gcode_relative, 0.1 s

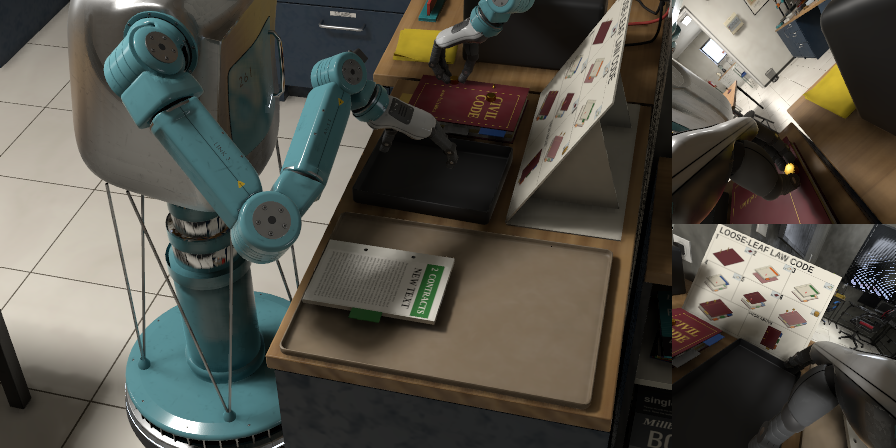R 443 -20 104, 1 33 -94, 100 -3 0, 96, tips 15 -12 123, 21 106 124, 4 106 125. L 432 328 46, 0 0 -100, 100 0 0, 14, tips 15 -32 124, 24 -62 125, 6 -61 125. Base. Camera 806 -1446 1143, -27 73 -63, 95 30 -5

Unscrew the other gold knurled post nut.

T2 G91 G1 X-0.4 Y0.7 Z0.1 A0.0 B0.0 C11.9 S0.0
T2 M100 (thumb) 0.8 -3.7 -1.4
T2 M100 (index) -0.5 1.6 -0.7
T2 M100 (middle) 0.0 2.2 -1.0
